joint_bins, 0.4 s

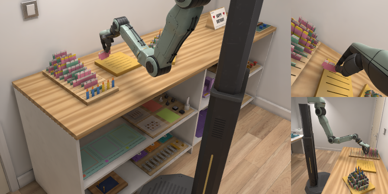R joints 33 18 93 -3 -65 -1, 633 -350 137, 10 -14 -98, 83 -53 16, 0, tips 19 48 148, 22 63 150, 8 54 76, -14 51 68. Torso joints 737. Base. Camera -168 1098 914, 29 -78 -56, -93 -37 4

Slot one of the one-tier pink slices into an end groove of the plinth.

148 162 66 139 161 106 0 128 128 128 128 128 128 128 128 128 128 128 128 128 128 128 128
